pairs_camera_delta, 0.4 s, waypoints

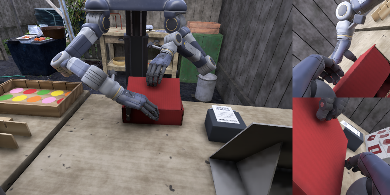R -17 75 674, 24 81 54, 97 -15 -20, 96, tips 14 -12 123, 21 104 125, 4 106 126, -13 107 121, -27 102 104. L 30 -65 739, -17 97 18, 44 -9 90, 57, tips 16 -10 124, 21 -82 125, 4 -82 125, -12 -83 121, -27 -84 109. Base. Camera 445, 2 -87 -49

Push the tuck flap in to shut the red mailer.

R: position x=-1 y=+0 z=+1 rotation rx=+0.0 ry=+0.1 rz=+0.0 thumb thumb_x=+2 thumb_y=+0 thumb_z=+0 index index_x=+1 index_y=+5 index_z=-2 middle middle_x=+0 middle_y=+0 middle_z=+0 ring ring_x=+0 ring_y=+0 ring_z=+0 little little_x=-1 little_y=+3 little_z=-2 | L: position x=+1 y=+21 z=+17 rotation rx=-4.6 ry=-1.1 rz=+1.8 grip=-5 thumb thumb_x=-1 thumb_y=-4 thumb_z=+0 index index_x=+0 index_y=+0 index_z=+0 middle middle_x=+0 middle_y=+0 middle_z=+0 ring ring_x=+0 ring_y=+0 ring_z=+0 | base forward=+0 left=+0 turn_left=+0.0
